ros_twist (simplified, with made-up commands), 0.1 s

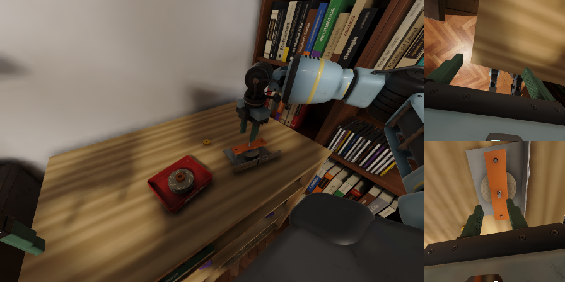R 512 -422 98, 1 1 -100, -100 9 -1, 44. L 440 193 159, 0 0 -100, 0 -100 0, 110. Base. Head -35 40. Camera 212 -49 443, 63 -44 -64, -57 -82 0

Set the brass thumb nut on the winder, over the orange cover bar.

right_twist: {linear: {x: 0.180, y: 0.125, z: -0.007}, angular: {x: 0.00, y: 0.01, z: 1.32}}
right_gripper: {position: 0.044}
left_twist: {linear: {x: 0.000, y: 0.000, z: 0.000}, angular: {x: 0.00, y: 0.00, z: 0.00}}
left_gripper: {position: 0.110}
cmd_vel: {linear: {x: 0.000, y: 0.000}, angular: {z: 0.00}}
head: {pan: 0.00, tilt: 0.00}
